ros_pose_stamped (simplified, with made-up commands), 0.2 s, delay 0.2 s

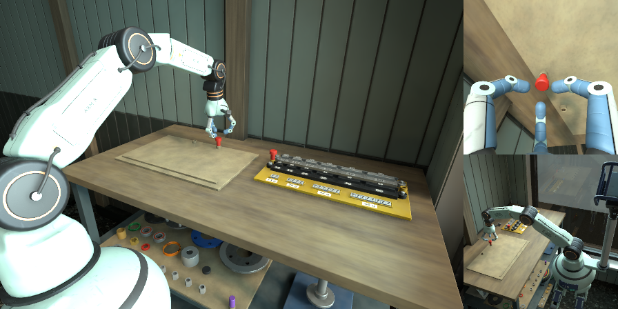R -33 -681 70, 0 -13 -99, 87 50 -6, 38, tips 0 -27 133, 23 14 133, -23 13 133. Base. Camera -548 171 414, 43 -81 -40, -88 -47 0
pose: {position: {x: -0.0331, y: -0.6814, z: 0.0700}, orientation: {x: 0.499, y: 0.864, z: -0.057, w: 0.035}}
gripper: {position: 0.0377}
thumb: {thumb_x: 0.0000, thumb_y: -0.0270, thumb_z: 0.1328}
index: {index_x: 0.0232, index_y: 0.0135, index_z: 0.1325}
middle: {middle_x: -0.0232, middle_y: 0.0132, middle_z: 0.1328}
base: {forward: 0.0000, left: 0.0000, turn_left: 0.000}

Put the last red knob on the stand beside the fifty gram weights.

pose: {position: {x: -0.0331, y: -0.6814, z: 0.0434}, orientation: {x: 0.499, y: 0.864, z: -0.057, w: 0.035}}
thumb: {thumb_x: 0.0000, thumb_y: -0.0269, thumb_z: 0.1328}
index: {index_x: 0.0239, index_y: 0.0132, index_z: 0.1324}
middle: {middle_x: -0.0233, middle_y: 0.0132, middle_z: 0.1327}
